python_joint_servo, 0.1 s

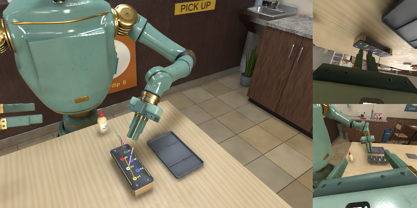R joints 45 52 -23 107 -77 87 -100, 456 -169 243, -6 96 -26, 95 13 27, 110. L joints 54 47 -55 119 83 -65 13, 490 92 78, 32 -63 -71, 89 46 0, 13. Torso joints 263. Camera 1029 -122 607, -72 40 -57, 48 88 1
right.servo_j([0.793, 0.914, -0.403, 1.868, -1.338, 1.511, -1.751])
right.gripper.move(0.110)
left.servo_j([0.935, 0.829, -0.966, 2.075, 1.451, -1.142, 0.234])
left.gripper.move(0.013)
torso.move(0.263)

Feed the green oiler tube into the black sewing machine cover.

right.servo_j([0.794, 0.914, -0.404, 1.866, -1.338, 1.512, -1.752])
left.servo_j([0.964, 0.953, -0.929, 2.167, 1.565, -1.164, 0.241])
left.gripper.move(0.053)
